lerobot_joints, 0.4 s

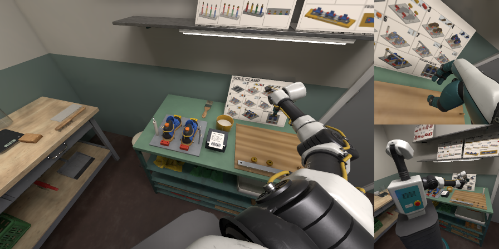R joints 10 69 59 42 -58 44, 345 -802 186, 0 -1 -100, 42 -91 1, 32, tips 15 23 124, 24 70 125, 6 71 125, -10 40 66, -22 39 59. Torso joints 455. Base. Head -30 45. Camera 64 -45 710, 61 -35 -71, -50 -87 0
{"j1.pos": 9.7, "j2.pos": 68.6, "j3.pos": 58.5, "j4.pos": 41.7, "j5.pos": -58.3, "j6.pos": 43.8, "grip.pos": 33, "thumb_x.pos": 14.9, "thumb_y.pos": 23.5, "thumb_z.pos": 124.5, "index_x.pos": 23.8, "index_y.pos": 70.0, "index_z.pos": 125.1, "middle_x.pos": 5.8, "middle_y.pos": 70.6, "middle_z.pos": 124.8, "ring_x.pos": -9.8, "ring_y.pos": 40.2, "ring_z.pos": 65.6, "little_x.pos": -21.5, "little_y.pos": 39.2, "little_z.pos": 59.1, "t1.pos": 454.6, "forward.pos": 0.0, "left.pos": 0.0, "turn_left.pos": 0.0, "pan.pos": -30.0, "tilt.pos": 44.9}

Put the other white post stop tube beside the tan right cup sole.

{"j1.pos": 9.7, "j2.pos": 68.6, "j3.pos": 58.6, "j4.pos": 41.8, "j5.pos": -58.2, "j6.pos": 43.8, "grip.pos": 33, "thumb_x.pos": 15.0, "thumb_y.pos": 23.1, "thumb_z.pos": 124.5, "index_x.pos": 23.8, "index_y.pos": 69.9, "index_z.pos": 125.1, "middle_x.pos": 5.8, "middle_y.pos": 70.6, "middle_z.pos": 124.9, "ring_x.pos": -9.9, "ring_y.pos": 39.9, "ring_z.pos": 65.2, "little_x.pos": -21.4, "little_y.pos": 39.2, "little_z.pos": 58.3, "t1.pos": 454.6, "forward.pos": -30.7, "left.pos": -33.0, "turn_left.pos": -0.1, "pan.pos": -29.9, "tilt.pos": 44.9}
